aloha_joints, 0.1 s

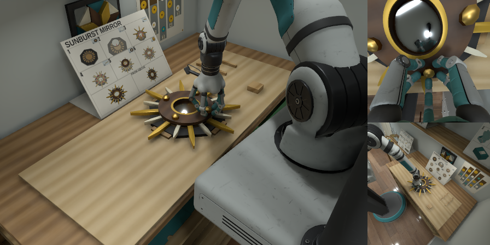R joints 29 50 102 0 29 112, 516 -257 65, 0 0 -100, -79 -62 0, 38, tips 0 -27 146, 25 -8 146, 16 21 146, -16 22 146, -25 -8 146. Torso joints 788. Base. Camera -68 482 743, 54 -57 -62, -72 -69 1
[0.514, 0.866, 1.776, 0.001, 0.498, 1.960, 0.24, 0.000, -0.027, 0.146, 0.025, -0.008, 0.146, 0.016, 0.021, 0.146, -0.016, 0.022, 0.146, -0.025, -0.008, 0.146, 0.788, 0.000, 0.000, 0.000]

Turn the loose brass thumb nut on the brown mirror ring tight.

[0.514, 0.863, 1.780, -0.001, 0.493, 1.517, 0.24, 0.000, -0.028, 0.146, 0.026, -0.008, 0.146, 0.016, 0.022, 0.147, -0.016, 0.022, 0.146, -0.026, -0.008, 0.146, 0.788, 0.000, 0.000, 0.000]
